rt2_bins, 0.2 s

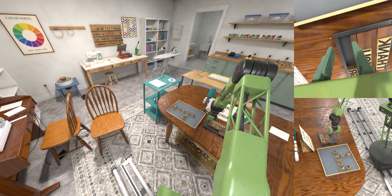R 881 -105 56, 0 0 -100, 93 -37 0, 43. Base. Camera 21 228 879, 75 31 -59, 38 -93 0

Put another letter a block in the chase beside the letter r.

0 139 161 128 128 128 128 150 128 128 128
